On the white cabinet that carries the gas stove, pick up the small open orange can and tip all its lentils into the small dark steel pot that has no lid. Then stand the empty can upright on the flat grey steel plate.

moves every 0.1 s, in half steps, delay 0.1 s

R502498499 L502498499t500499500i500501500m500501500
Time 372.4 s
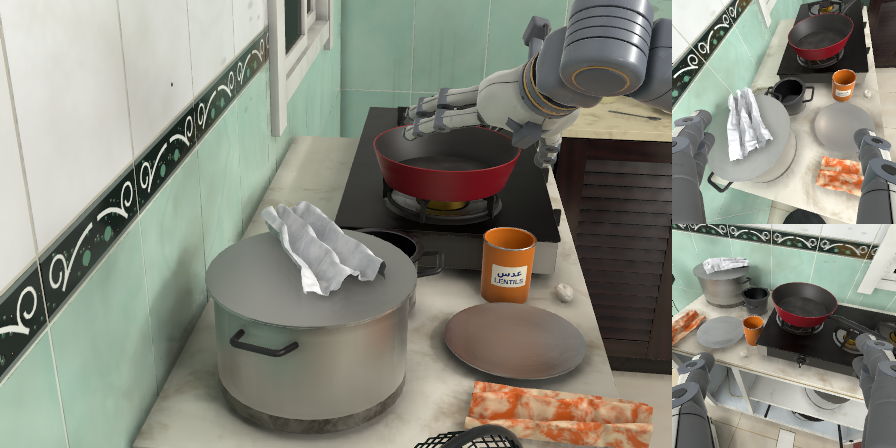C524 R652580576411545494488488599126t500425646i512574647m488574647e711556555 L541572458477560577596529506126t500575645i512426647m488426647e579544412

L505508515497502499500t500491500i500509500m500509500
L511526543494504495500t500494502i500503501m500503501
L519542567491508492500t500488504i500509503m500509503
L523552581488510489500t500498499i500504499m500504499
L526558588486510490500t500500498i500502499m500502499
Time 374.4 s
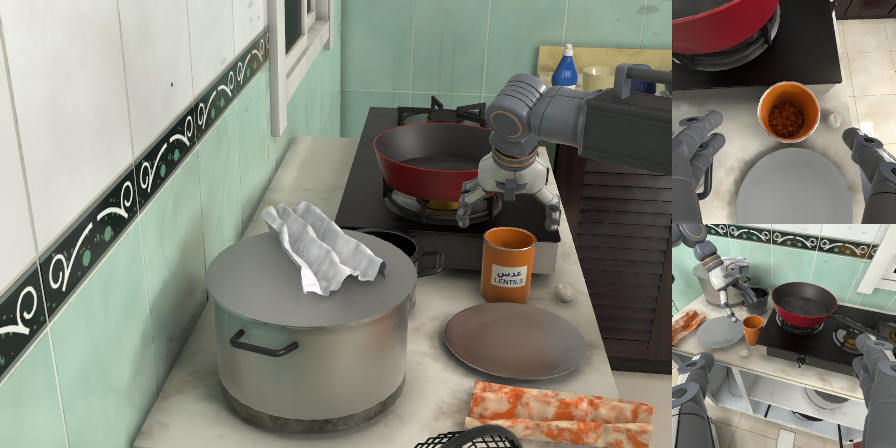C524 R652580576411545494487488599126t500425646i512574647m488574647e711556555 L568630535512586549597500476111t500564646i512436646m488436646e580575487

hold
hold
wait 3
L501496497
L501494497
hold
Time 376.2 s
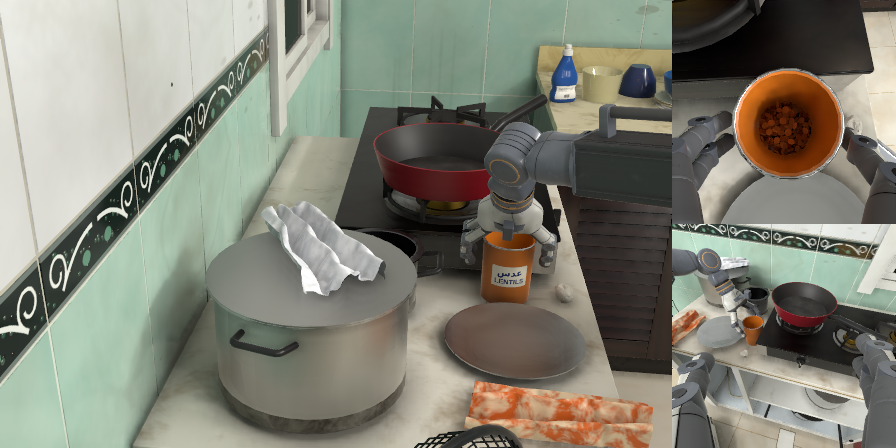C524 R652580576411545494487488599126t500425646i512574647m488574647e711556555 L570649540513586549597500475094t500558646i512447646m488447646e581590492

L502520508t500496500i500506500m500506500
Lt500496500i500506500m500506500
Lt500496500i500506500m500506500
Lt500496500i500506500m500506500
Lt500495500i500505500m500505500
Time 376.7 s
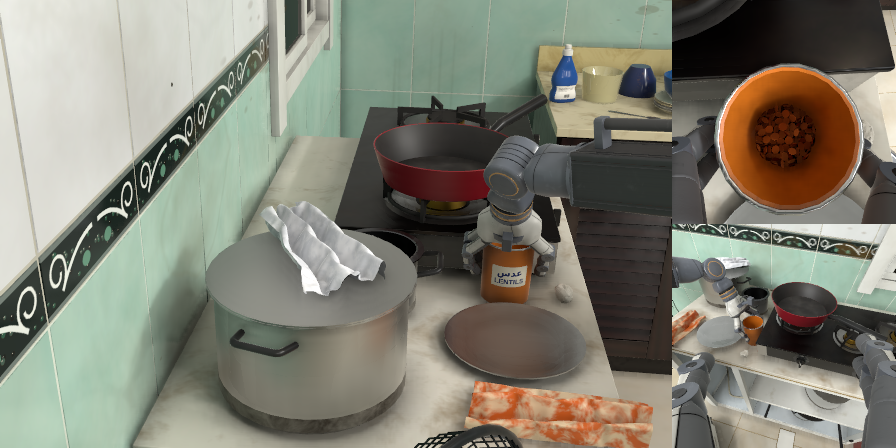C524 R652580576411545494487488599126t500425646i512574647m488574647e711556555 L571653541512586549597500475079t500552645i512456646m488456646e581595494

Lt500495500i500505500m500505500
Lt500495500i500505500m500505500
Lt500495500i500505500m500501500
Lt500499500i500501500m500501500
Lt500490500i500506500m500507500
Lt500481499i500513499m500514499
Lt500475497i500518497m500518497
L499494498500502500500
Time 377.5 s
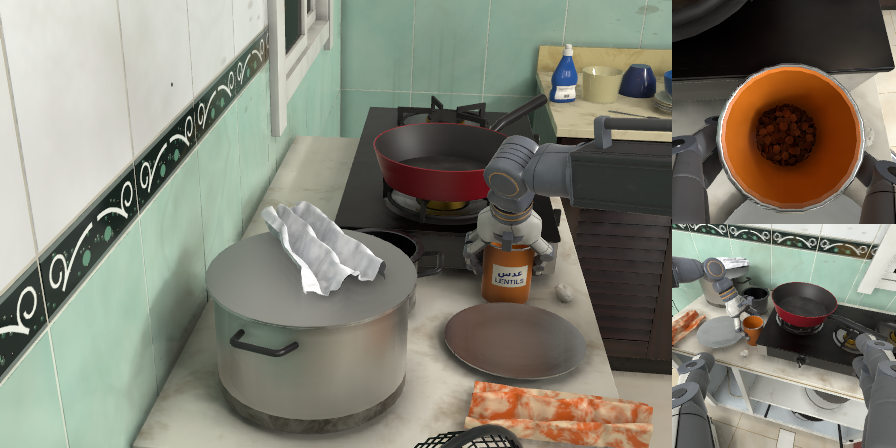C524 R652580576411545494487488599126t500425646i512574647m488574647e711556555 L571653541512586549597500475069t500546645i512461647m488460647e581595494

L499474496499512503500t500475497i500519497m500519497
L494450495498522507500
L483434493496530514500
L467428489496534520500
L454424487496536526500
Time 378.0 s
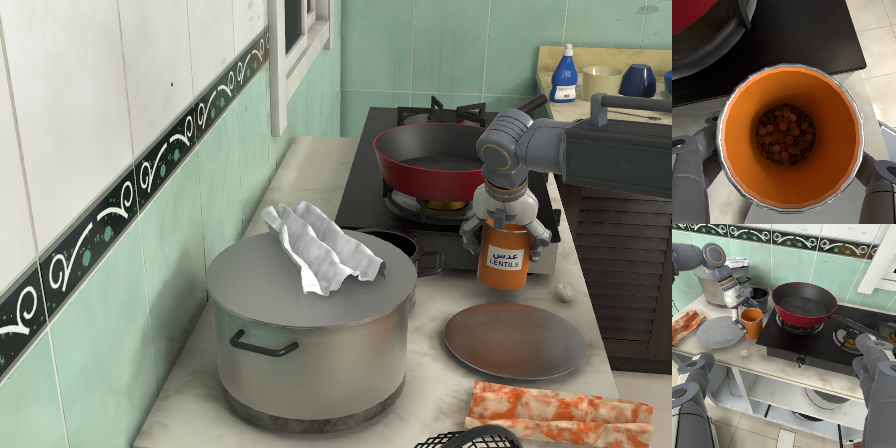C524 R652580576411545494487488599126t500425646i512574647m488574647e711556555 L568643540514588545591506459068t500546645i512461647m488460646e578587496

L444426488495534531500
L432428490494534533500
L422432491494532535500
L413440492495532537500
L408450493496532539500
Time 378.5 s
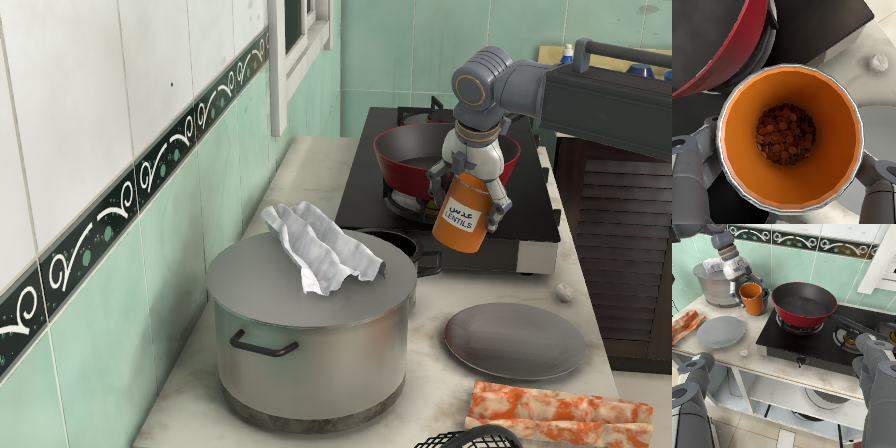C524 R652580576411545494487488599126t500425646i512574647m488574647e711556555 L548624538499593537566528431068t500546645i512461647m488460646e568568498

L403460497494532540500
L399468498494532540500
L397480499494530540500
L397490499496530539500
L401496500495528537500
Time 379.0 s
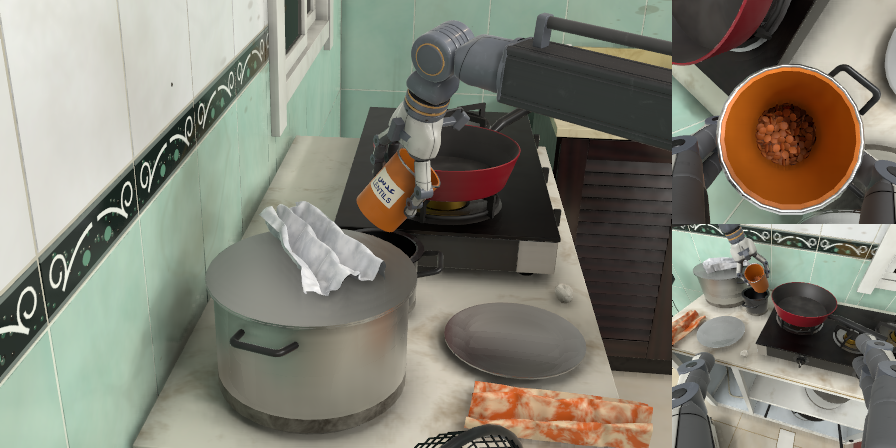C524 R652580576411545494487488599126t500425646i512574647m488574647e711556555 L521618538477591536531541414068t500546645i512461647m488461646e555563500

L408498500494526535500
L423500501494522529500
L441500500495516525500
L468498498498510515500
L491496499
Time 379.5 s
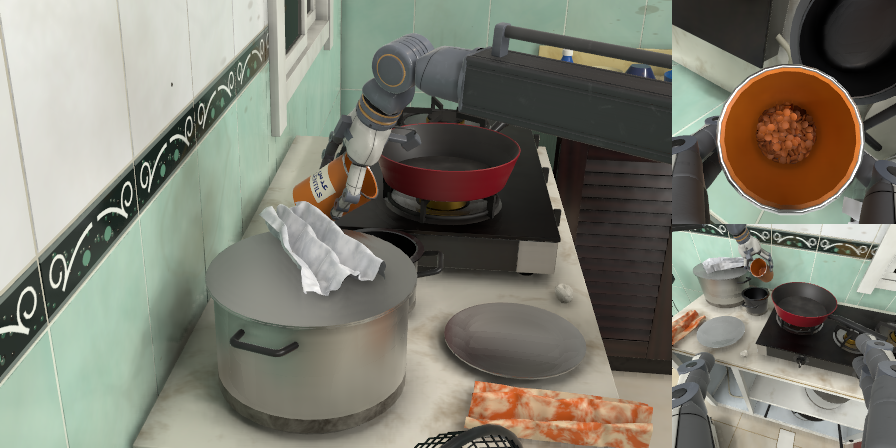C524 R652580576411545494487488599126t500425646i512574647m488574647e711556555 L502618538463585537505542409068t500546645i512461647m488461646e545567500

L502494499500500500500
hold
hold
hold
hold
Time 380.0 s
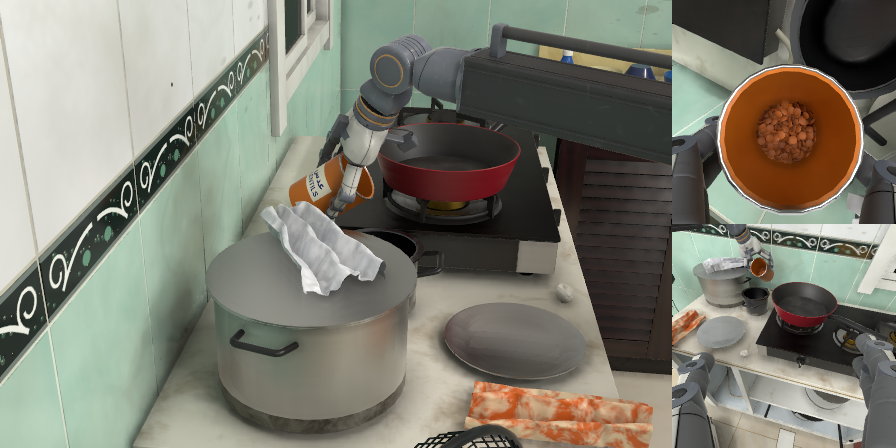C524 R652580576411545494487488599126t500425646i512574647m488574647e711556555 L502618538463585537505542409068t500546645i512461647m488461646e545566501

hold
L504496499
hold
hold
hold
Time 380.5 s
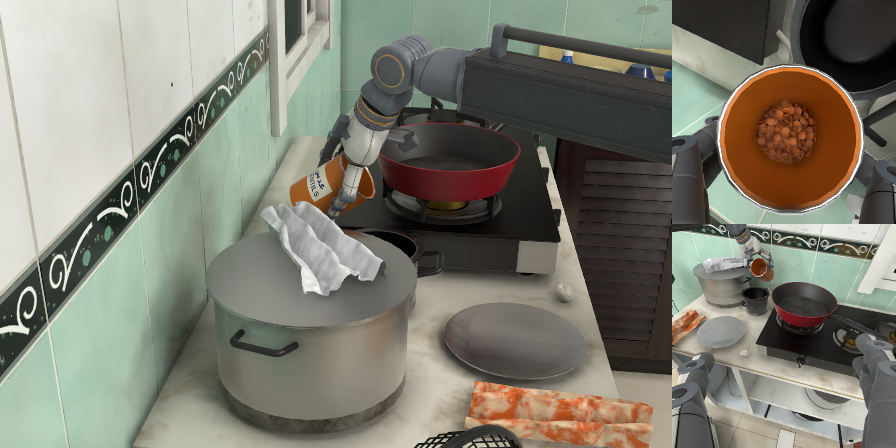C524 R652580576411545494487488599126t500425646i512574647m488574647e711556555 L502618538463585537505542409068t500546645i512461647m488461646e545566501

L496500501501504510500
L492504502500510519500
L492508502498514528500
L492508502500516532500
L499508504502516533500
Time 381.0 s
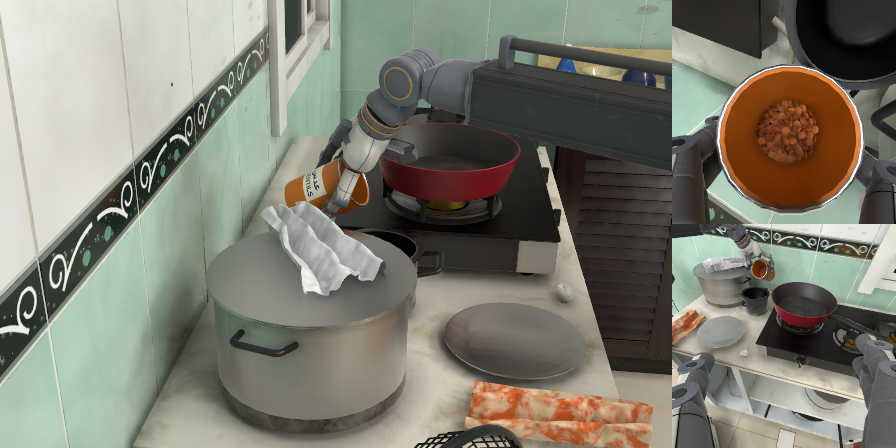C524 R652580576411545494487488599126t500425646i512574647m488574647e711556555 L500620539452578541490541409068t500546645i512461647m488461646e550572500

L505508503505516534500
L515506500507514536500
L518504498511512534500
L522498497513510534500
L522496495513508536500
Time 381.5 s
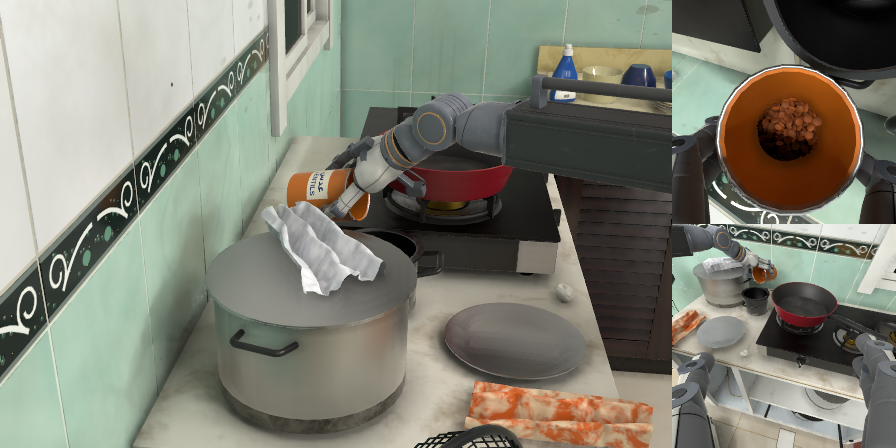C524 R652580576411545494487488599126t500425646i512574647m488574647e711556555 L502622540437558552467540415068t500546645i512461646m488461646e561584493

L521492493513506536500
L518492492515504535500
L518492490514502531500
L516494491513502529500
L514494491513502527500
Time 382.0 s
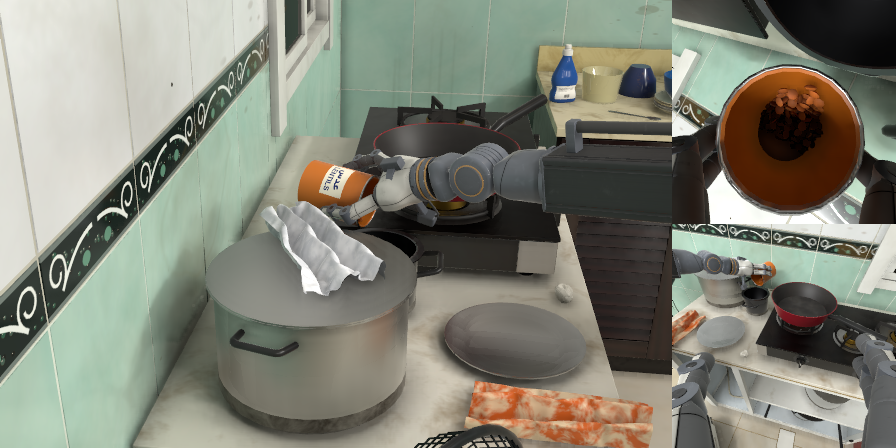C524 R652580576411545494487488599126t500425646i512574647m488574647e711556555 L507620539426530560452538421068t500546645i512461647m488461646e572596487

L512494492512500525500
L512494492512502524500
L513492494512502524500
L513492494513502521500
L512490492513502521500
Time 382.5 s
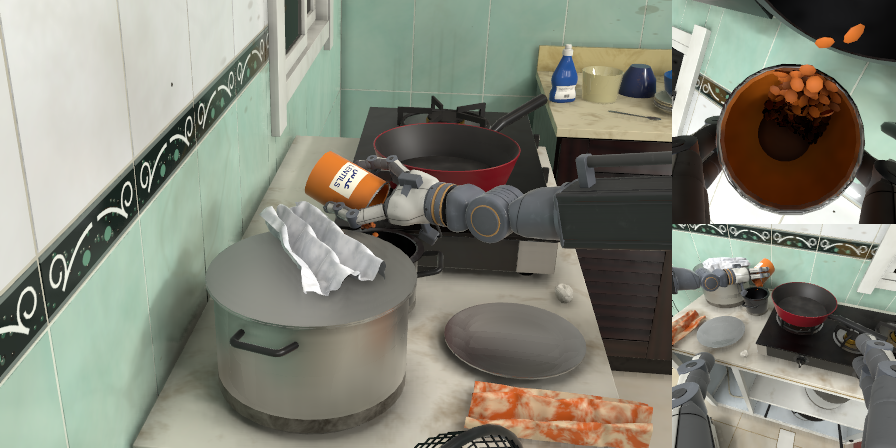C524 R652580576411545494487488599126t500425646i512574647m488574647e711556555 L510619538423507563443535426068t500546645i512461647m488461646e576606484

L512486492513502521500
L512484492513502521500
L511482494510502518500
L508484493509502514500
L505488496505502509500
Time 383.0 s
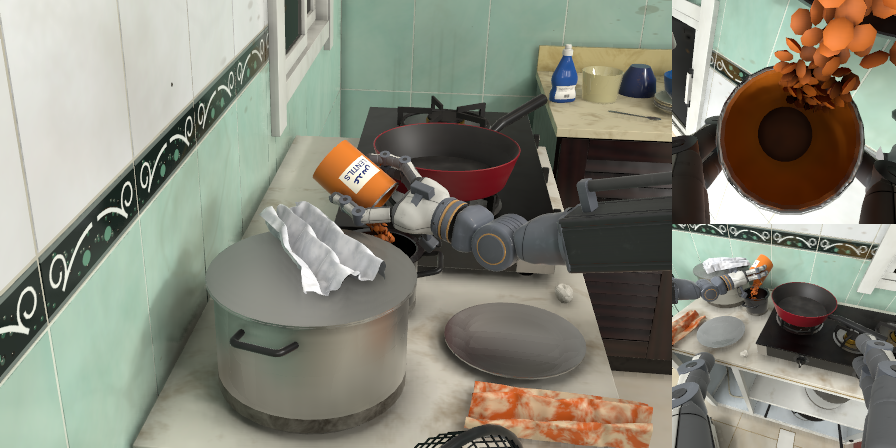C524 R652580576411545494487488599126t500425646i512574647m488574647e711556555 L513615536424488564436532430068t500546645i512461647m488461646e577613482

L501494497
hold
hold
hold
hold
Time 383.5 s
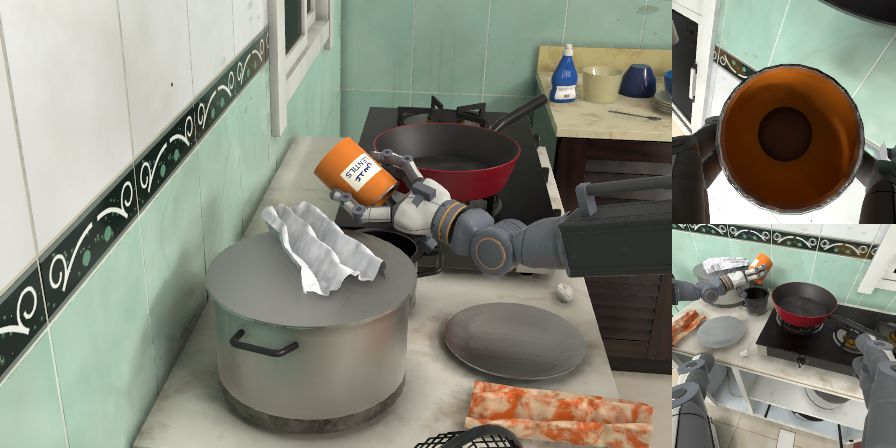C524 R652580576411545494487488599126t500425646i512574647m488574647e711556555 L513615536425487565435531431068t500546645i512461647m488461646e577613482

hold
hold
hold
L509494495504500486500
L520492491508500472500
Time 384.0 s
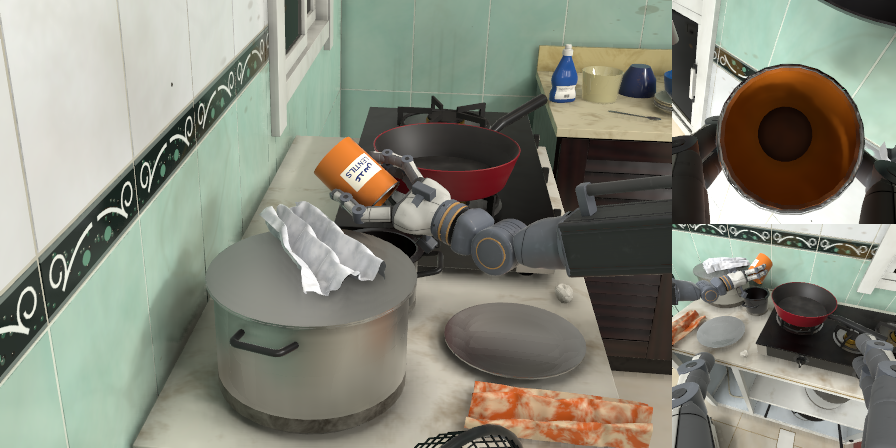C524 R652580576411545494487488599126t500425646i512574647m488574647e711556555 L513615536425487565435532431068t500546645i512461647m488461646e577613482

L530492488509498462500
L534494487509498455500
L538494486512498450500
L537496484512498450500
L529496487509498462500
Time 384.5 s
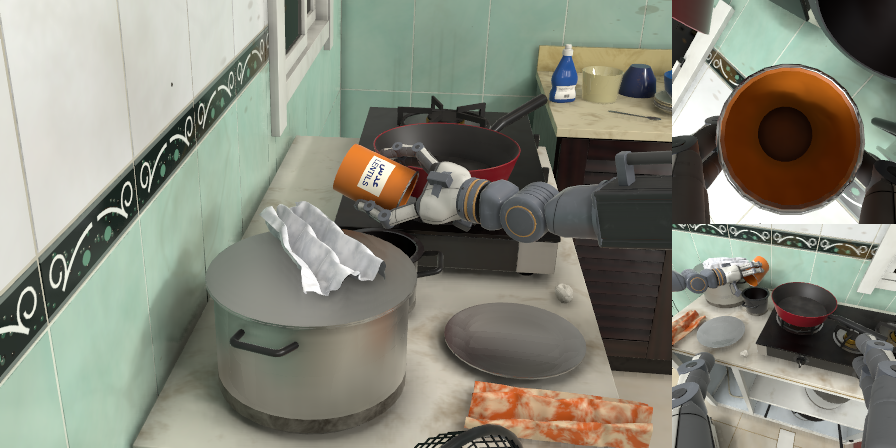C524 R652580576411545494487488599126t500425646i512574647m488574647e711556555 L521614533424514563457562435068t500546645i512461647m488461646e587599479

L520496491505500475500
L517498495505500482500
L515496493503498484500
L514496491503498484500
L512498492503496484500
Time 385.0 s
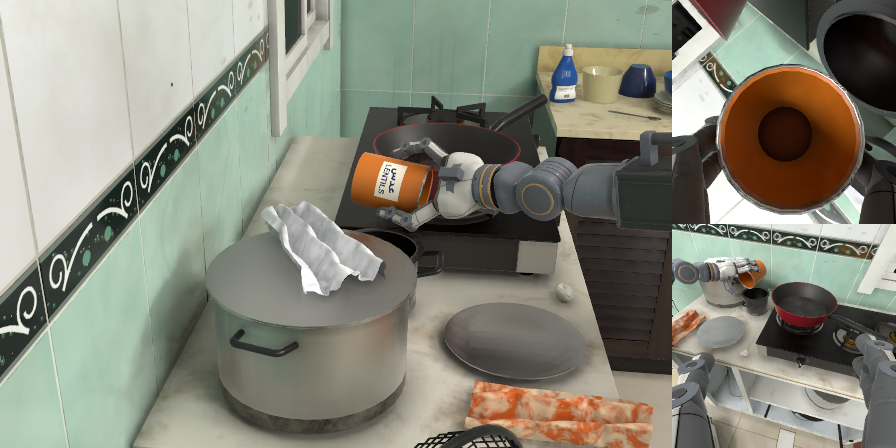C524 R652580576411545494487488599126t500425646i512574647m488574647e711556555 L526614531427525563471572437068t500546645i512461647m488461646e590593477

L518498492504496480500
L531500486508494464500
L545502477511492448500
L552506471510488440500
L552508467510486440500
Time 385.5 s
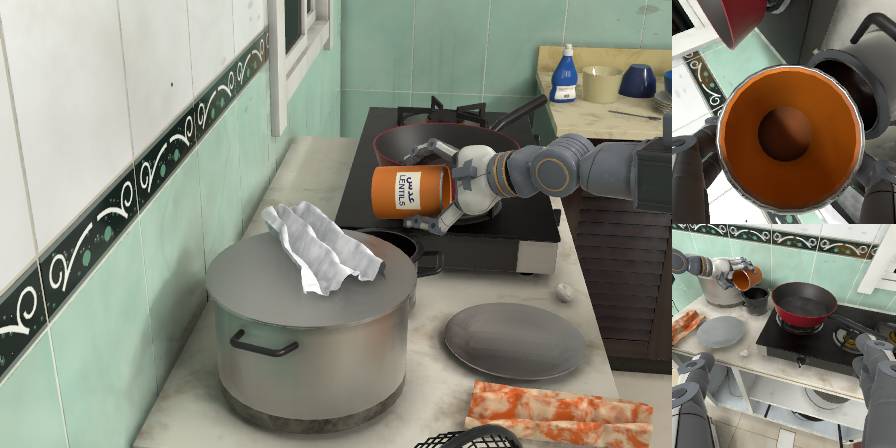C524 R652580576411545494487488599126t500425646i512574647m488574647e711556555 L533616527434543561497581441068t500546645i512461647m488461646e593587474

L549512463510484440500
L546516460509482441500
L546522460506482439500
L546526458504480440500
L546534458502480441500
